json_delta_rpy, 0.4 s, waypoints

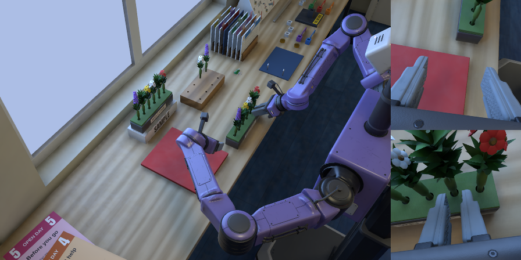R 480 -138 77, 70 5 -71, 7 -100 0, 18. L 517 158 147, 5 -69 -72, -100 -7 0, 68. Base. Camera 75 909 1225, 37 -54 -76, -82 -57 1

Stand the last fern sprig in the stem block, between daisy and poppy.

{"right": {"position": {"x": -8.7, "y": -71.2, "z": 1.9}, "rotation": {"roll": 0.0, "pitch": 0.1, "yaw": -0.4}, "grip": 0.53}, "left": {"position": {"x": -0.4, "y": -0.2, "z": 0.2}, "rotation": {"roll": 0.0, "pitch": 0.0, "yaw": 0.5}}}
